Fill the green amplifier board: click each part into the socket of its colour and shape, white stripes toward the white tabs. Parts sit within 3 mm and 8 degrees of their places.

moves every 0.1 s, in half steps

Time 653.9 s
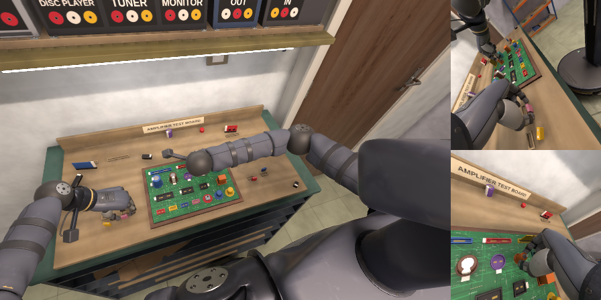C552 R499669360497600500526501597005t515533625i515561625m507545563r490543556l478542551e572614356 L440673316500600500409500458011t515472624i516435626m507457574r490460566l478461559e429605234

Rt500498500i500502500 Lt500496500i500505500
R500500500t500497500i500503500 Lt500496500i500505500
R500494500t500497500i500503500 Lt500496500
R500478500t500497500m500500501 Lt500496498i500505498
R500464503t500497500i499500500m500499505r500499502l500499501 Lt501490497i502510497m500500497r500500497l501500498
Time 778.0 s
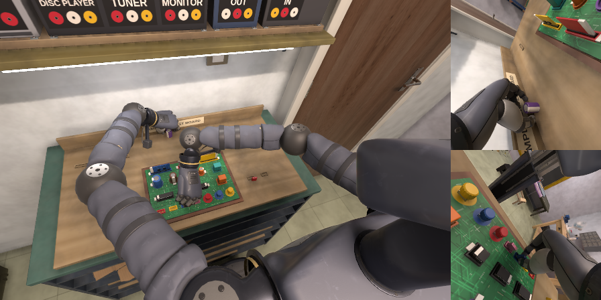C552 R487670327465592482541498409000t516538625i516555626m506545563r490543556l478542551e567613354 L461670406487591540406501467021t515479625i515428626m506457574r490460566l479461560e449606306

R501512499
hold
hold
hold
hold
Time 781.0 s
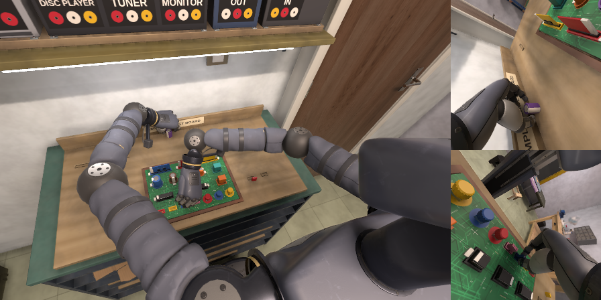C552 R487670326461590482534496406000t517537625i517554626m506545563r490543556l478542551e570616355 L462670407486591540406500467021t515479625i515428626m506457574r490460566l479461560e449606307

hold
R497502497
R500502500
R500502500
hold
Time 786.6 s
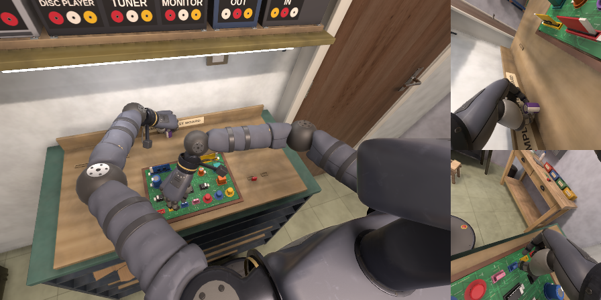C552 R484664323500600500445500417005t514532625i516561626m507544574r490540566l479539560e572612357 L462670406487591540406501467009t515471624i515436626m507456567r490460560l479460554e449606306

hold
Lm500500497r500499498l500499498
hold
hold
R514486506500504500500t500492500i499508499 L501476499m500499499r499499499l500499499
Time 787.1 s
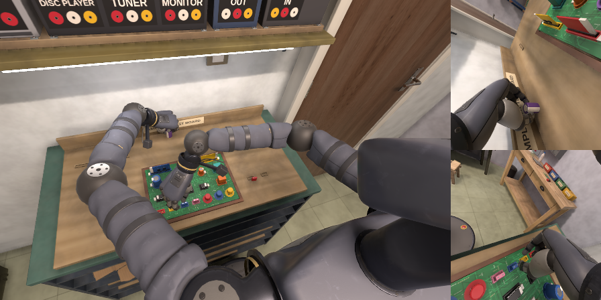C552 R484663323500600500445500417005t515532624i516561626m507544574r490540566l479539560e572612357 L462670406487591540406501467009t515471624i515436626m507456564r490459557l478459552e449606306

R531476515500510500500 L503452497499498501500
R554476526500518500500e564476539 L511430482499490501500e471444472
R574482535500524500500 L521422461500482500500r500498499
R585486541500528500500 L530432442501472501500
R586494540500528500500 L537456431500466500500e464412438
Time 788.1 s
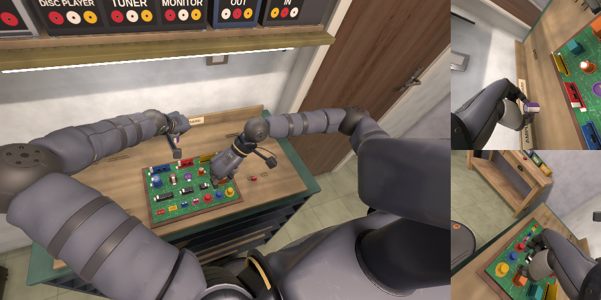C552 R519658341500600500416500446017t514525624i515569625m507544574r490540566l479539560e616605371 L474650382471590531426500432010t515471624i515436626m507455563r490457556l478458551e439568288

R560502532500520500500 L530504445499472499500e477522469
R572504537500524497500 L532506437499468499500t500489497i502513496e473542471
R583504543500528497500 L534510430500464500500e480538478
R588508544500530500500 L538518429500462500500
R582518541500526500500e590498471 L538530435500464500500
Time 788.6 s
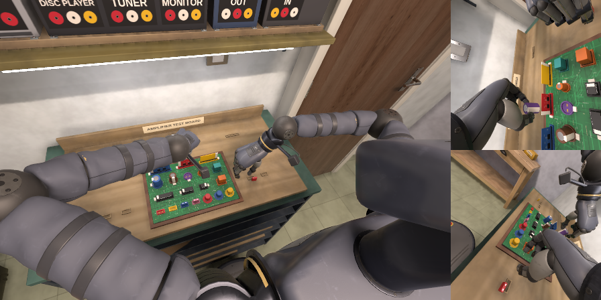C552 R539659352500600500405500468017t514525624i515569625m507544574r490540566l479539560e640603367 L483653364464591521450500413010t515471624i515437626m507455563r490457556l478458551e434577282

R567526534500522500500e572500472 L529544449500472500500
R543532523500516500500e546502479 L515552467500482500500
R519532512e520508489 L505546485500492500500
R507524504e504512496 L502530496
R501514501 L501516499
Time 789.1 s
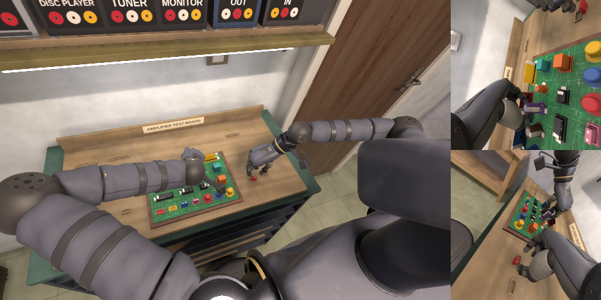C552 R550666357500600500402500479017t514525624i515569625m507544574r490540566l479539560e651605362 L487664356461591516463500407010t515471624i515437626m507455563r490457556l478458551e435585287

R500506500 L501508499
L500502500
hold
hold
hold
R500514497500504500500 L499504499500504500500
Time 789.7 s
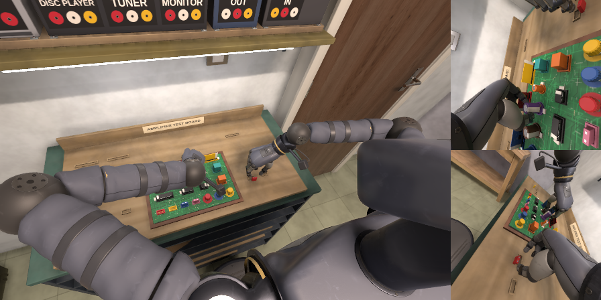C552 R550667357500600500402500479017t514525624i515569625m507544574r490540566l479539560e651605362 L487665356461591516463500407010t515471624i515437626m507455563r490457556l478458551e435585287

R502530496500508500500 L497508500500506500500
R502530496 L497512500500504500500
R499520499 L499514499500502500500
R500510500
R500504500
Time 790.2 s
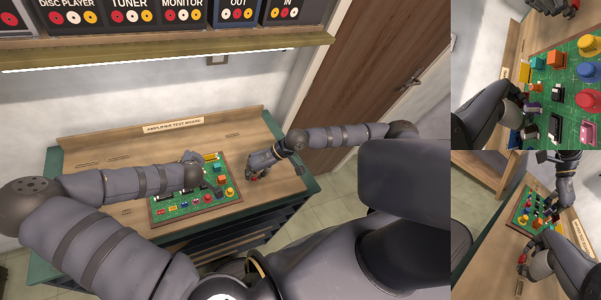C552 R550673357500600500402500482017t514525624i515569625m507544574r490540566l479539560e651608362 L487667355461591517460500408010t515471624i515437625m507455563r490457556l478458551e434587286

L500502500
hold
hold
Rt501505500i500497500 Lt500492498i501509497
R500502500 Lt500497499i500503499
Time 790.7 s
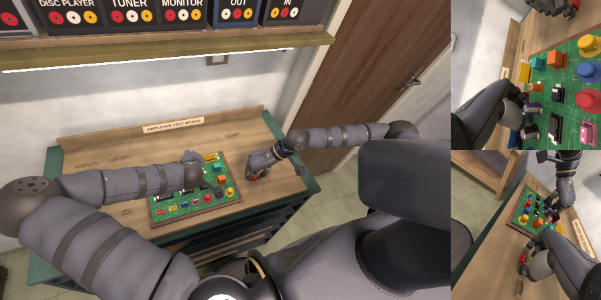C552 R550673357500600500402500482014t515527624i515568625m507544574r490540566l479539560e651608362 L487667355461591517460500408011t515472624i515437625m507455563r490457556l478458551e434587286

Rt500505500i500497500 Lt500501500i500499500
Rt500504500i500496500 Lt500502500i500498500
Rt500504500 L500500500t500503500i500497500
Rt500504500i500496500 L499494499t500503500i500497500
Rt500501500i500496500 L499476499i500497500m500500501
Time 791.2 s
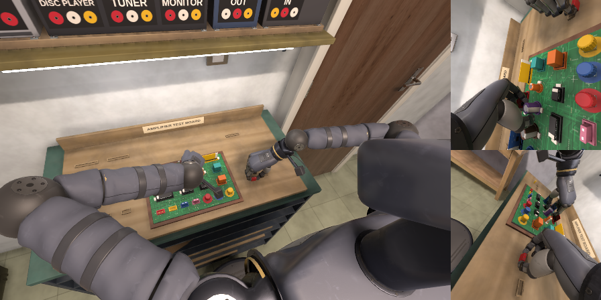C552 R550674357500600500402500482007t515532625i515564625m507544574r490540566l479539560e651608362 L487666355461591517460500408016t514476624i515433625m507455563r490457556l478458551e434587286

Rt500504499i500496499l500500499 L500462500499500499500t501500500i500497500m500501505r500501502l500501501
Rt501509497i502492497m500500497r500500498l501501498 L501472507493498487500m500502507r500502506l501502505
Rt501514495i502488496r500500497l501501497 L502488514490498474500m500501507r500502504l500502504
Rm500500497r500500497 L499496520487498468500m500500503r500502506l501502506
Rt501513496i502488496m500500497r500500497l501500497 L499498520486496467500m500500502r500501505e499486493
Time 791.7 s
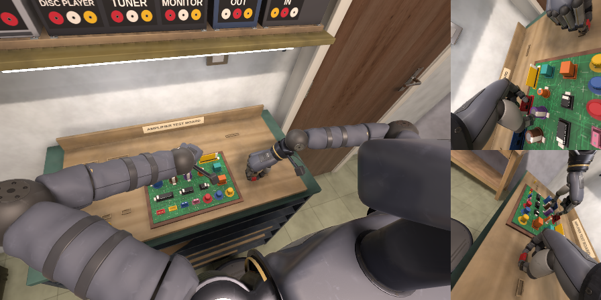C552 R550674357500600500402500482004t515534624i515563625m507544571r490540563l479540557e651608362 L487662358479597508462500408017t515475624i515430625m507457571r490460562l478461557e433583282

Ri502487496m500500497r500500497 L501498518487496466500m500500502l501500504
Rm500500497r500500497l500500498 L504498519488498467500r500500502e499500496
Rm500500497r500500497l500500498 L501504513492498477500m500500502r500500501l500500501e499512499
L501510507495498488500m499499502r500500501e497520500
Rm500500497r500501497l500501498 L500522503497500494500e497520500
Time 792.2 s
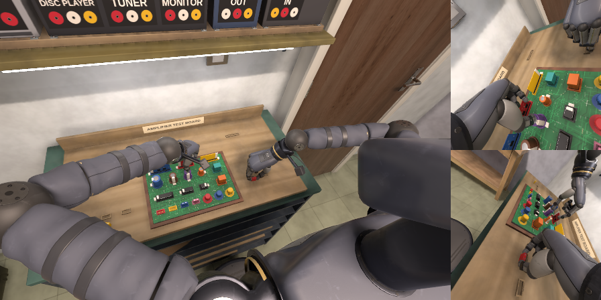C552 R550674357500600500402500482005t515534624i516563625m507544567r490540559l479540553e651608362 L489663361500600500464500407016t516475624i515430625m506457574r490460566l478461560e433583281

L499532499e501520507
Rm500500497l500501498 L499540496t499501501
L497546497
R497504506499500499500m500501498r499501499l500501499 L493548498
L492544500
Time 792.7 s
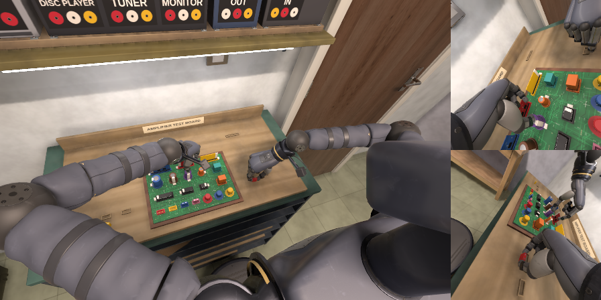C552 R550673356500600500402500482005t515534624i516563625m507545563r490541556l478541551e650608362 L490663361500600500463500407017t513476623i515430625m506457574r490460566l478461560e433584283

L493522498
Rr500502499 L493498498t502500502
L494484500
L499474499
L502480496
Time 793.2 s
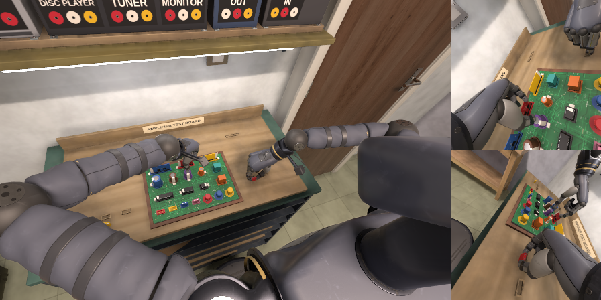C552 R550673357500600500402500482005t515534624i516562625m507545562r490543556l478542551e650608362 L489660361500600500463500407018t515476625i515430625m506457574r490460566l478461560e432583281

L500492497t500500499
L499500501
hold
hold
hold
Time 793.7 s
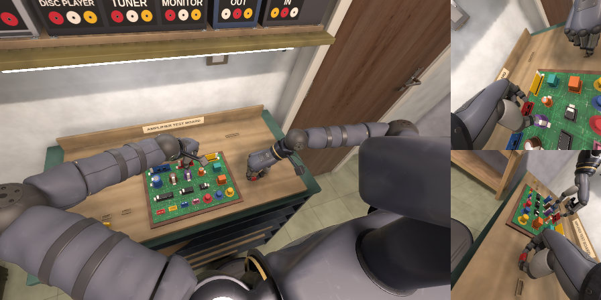C552 R550673357500600500402500482005t515534624i516562625m507545562r490543556l478542551e650608362 L489660361500600500463500407017t515476624i515430625m506457574r490460566l478461560e432583280

R500478497 L489486488500496500500t500496500i500505500
R494458497 L471474475500494500500
R474442489500498500500 L448474456501490499500t500496500i500505500e480492426
R448438477500496500500 L430482439501486499500t500496500i500504500
R428452466500496500500e430482530 L422490431501484499500t500497499i500505499m500500499
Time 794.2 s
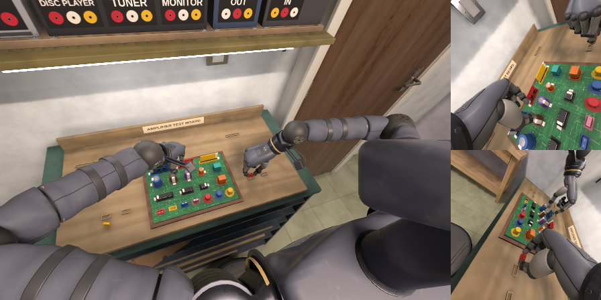C552 R542661353500600500402500481005t515534624i516562625m507545562r490543556l478542551e646604365 L476654351501600501472501404009t516470624i516436626m506456574r490460566l478461560e428582265

R414470463500496500500e411484531 L418496429500484500500t500498500i500502500m501500500e486536382
R411486460500496500500 L418500429500482500500t500497499i500505499
R411492460500494500500 L418502429500482500500t499500500i499499500m500500501
R410496458500494500500 L421498429501484501500
R408500460500496500500 L421500429501484501500
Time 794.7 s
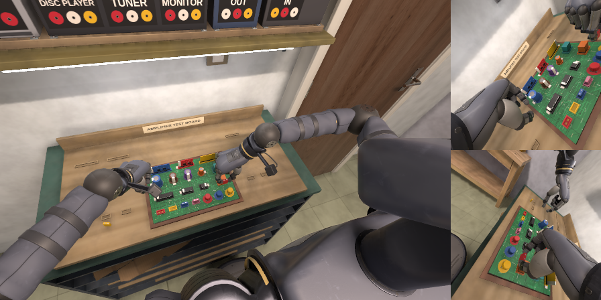C552 R518658342501600500403501476005t515534624i516562625m507545562r490543556l478542551e620603371 L454654331500600503488503401007t515469624i515438625m506456575r490460566l478461560e428592233

R410500458501496501500e401502499 L418502429500482500500t500501501
R410500458501494501500e400498492 L418506429500482500500
R408500460501494501500e401502485 L420514432500484500500e538536418
R408500460499496501500e403506478 L425522434503486500500
R411502460499496501500e406504472 L440536447501488501500
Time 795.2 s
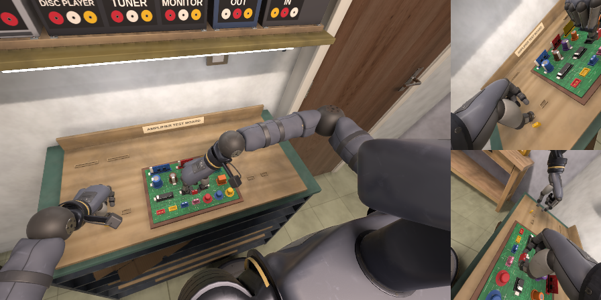C552 R492658331501600499404500471005t515534624i516562625m507545562r490543556l478542551e592604368 L433658312500600505503505400008t515470625i515437625m506456575r490460566l478461560e438602209

R411502460501494501500 L456546462500490500500
R409508461501494501500 L477544481
R414516463 L492534494
R426524468501496501500e434538452 L497520500
R444532475501496501500e452544457 L500510500
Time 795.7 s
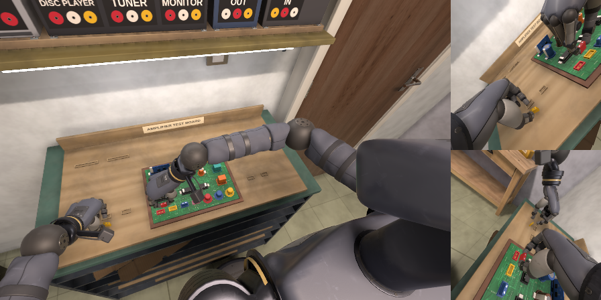C552 R470662321501600500406501467005t515534624i516562625m507545562r490543556l478542551e569609356 L428667309500600504506504400008t515470625i515437625m506456575r490460566l478461560e440603206

R471534486t503512496
R490530495
R499518501
R501508501
Rt500512496
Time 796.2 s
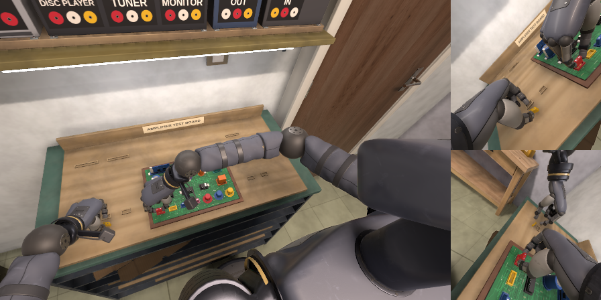C552 R467668320500600500406500466005t517534624i516562625m507545562r490543556l478542551e565614352 L428667309500600504506504400008t515470625i515437625m506456575r490460566l478461560e440603206

R500502500
hold
hold
hold
R501500501500498500500 L501516501
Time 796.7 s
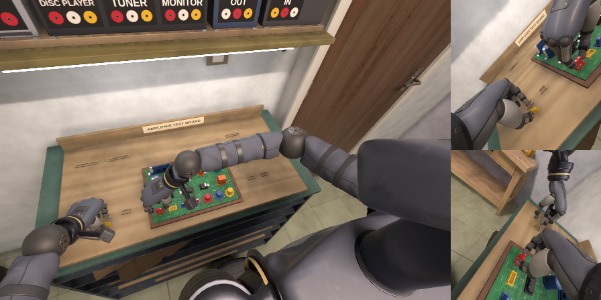C552 R467668320500600500406500466005t516534624i516562625m507545562r490543556l478542551e565614352 L428667309500600505506505400008t515470625i515437625m506456575r490460566l478461560e440603206

R503500503500496500500 L501530501
R503502503500494500500 L499530501e491486511
R503504503 L499520501e493486510
R501510501500498500500
R501514501 L501502499
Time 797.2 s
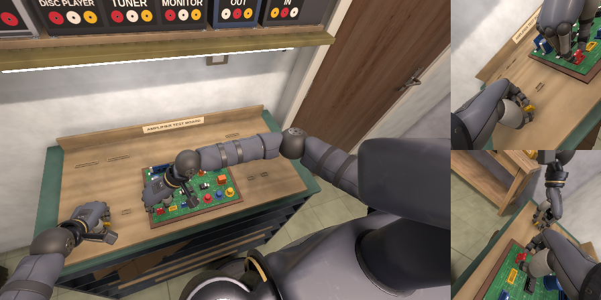C552 R468670320500600500407500463005t516534624i516562625m507545562r490543556l478542551e566615352 L428673309500600504506504400008t515470625i515437625m506456575r490460566l478461560e438601208

R501510499
hold
R500500500
hold
hold
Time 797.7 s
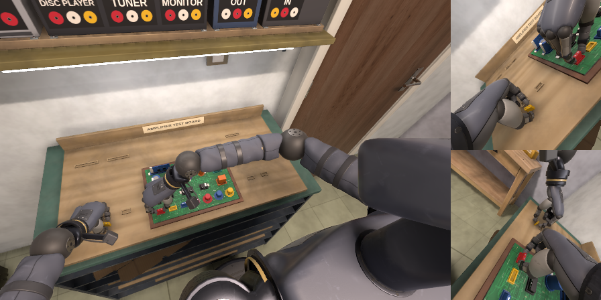C552 R468670320500600500407500463005t516533624i516562625m507545562r490543556l478542551e566615352 L428673309500600504506504400008t515470625i515437625m506456575r490460566l478461560e438601208

Rt499509497i501490497 L500502500t500495500i500503500
Rt500503499i501497499 Lt500494500i500504500
Rt500499500i500501500 Lt500494500i500504500
Rt500498500i500502500 Lt500495500i501504500
R500498500i500502500 Lt500495500i501504500
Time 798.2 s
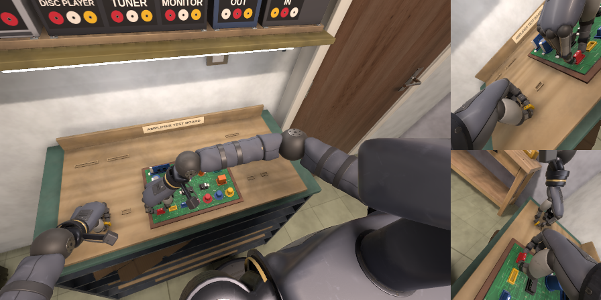C552 R468670320500600500407500463008t516531624i515564625m507545562r490543556l478542551e566615352 L428674309500600504506504400000t515463625i516442625m506456575r490460566l478461560e438601208

R500494500 Lt500495500i501504500
R500480500 Lt500497499i500502499
R496470498t500498500m500499504r500499502l500499501 Lt501493497i501506497m500500498r500500498l501500498
R482476492500504500500t500497500m500498507r500498506l501498505 Lt501491496i501508497m500500497r500500497
R468492486500506500500i499501500m499499508r500499505l500499504 Lm500500497r500500497l501500497
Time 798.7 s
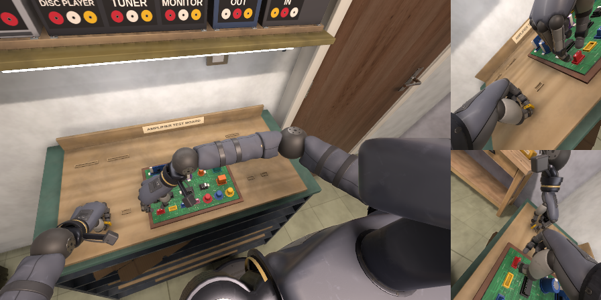C552 R465665319500600500406500465010t516529624i516565625m507543568r490541559l478540554e564613351 L428673309500600504506504400000t515461624i516443625m506456572r490460564l479461558e438601208

R474504489500504500500t499498500m500498504r500499503l500499503 L500500500m500500497r500500497
R487510495m500499503r500500502l500500502 Li501509497m500500497r500500497l501500497
R497520500499502501500m500500502r500500502 Lm500500497r500500497
R503528500m500501503r500500502l501500502
R504538502t500500501r500500502 Lm500500497r500499497l500500498
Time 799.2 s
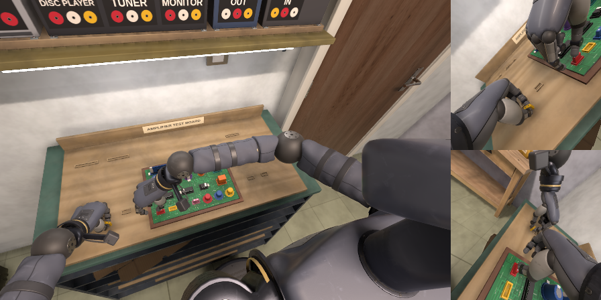C552 R462667318499600500406499466011t514529623i515567625m507543573r490541563l478540557e561614348 L429673309500600505506505400000t515461624i516444625m506456569r490460560l479461554e438600208

R500544503r500500502l500500502
R498544504r500500502l500500502
R498542504t501498502 Lm500500497r500499498l500499499
R500520506500500500500t502497502r500499501
R500498506r500499501e507492510
